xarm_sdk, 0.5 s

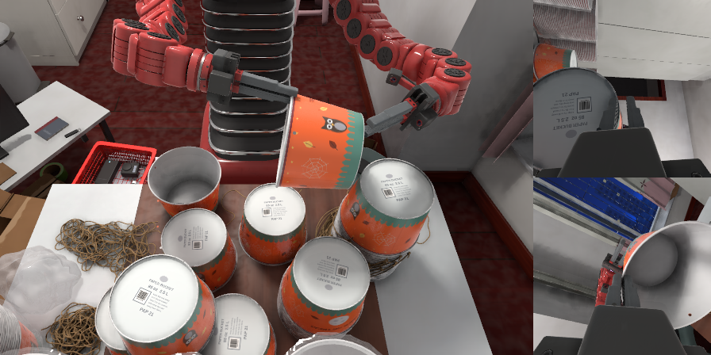R 673 87 993, 18 97 -16, 34 -22 -92, 3. L 727 223 973, 57 -81 15, 6 23 97, 12. Camera 1151 30 1407, -59 3 -81, 1 100 2
right.set_servo_cartesian([673.2, 86.8, 992.8, -100.0, -21.4, -7.0])
right.set_gripper_position(29)
left.set_servo_cartesian([727.1, 223.3, 972.9, 81.0, 10.4, 33.5])
left.set_gripper_position(130)

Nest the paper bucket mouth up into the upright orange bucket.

right.set_servo_cartesian([674.6, 85.9, 991.8, -101.1, -21.0, -6.9])
right.set_gripper_position(58)
left.set_servo_cartesian([730.4, 245.6, 972.2, 81.1, 10.5, 33.5])
left.set_gripper_position(317)
